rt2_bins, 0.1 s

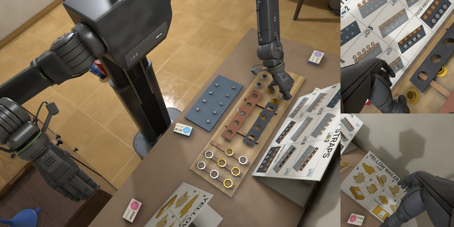R 330 -410 1195, 0 0 -100, 100 0 0, 81, tips 13 -10 103, 18 89 104, 3 90 105, -11 90 102, -24 88 86. L 499 300 849, 0 0 -100, -99 17 0, 27, tips 13 -12 91, 13 -67 91, 5 -37 62, -8 -34 55, -18 -32 50. Base. Camera 653 -321 1690, -46 28 -84, 72 67 -17

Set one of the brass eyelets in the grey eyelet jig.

0 128 128 128 128 128 128 0 128 128 128 128 128 128 128 128 128 128 128 128 128 128 128 127 130 127 128 128 128 170 128 128 128 128 128 128 128 128 128 128 128 128 128 128 128 128 128 128
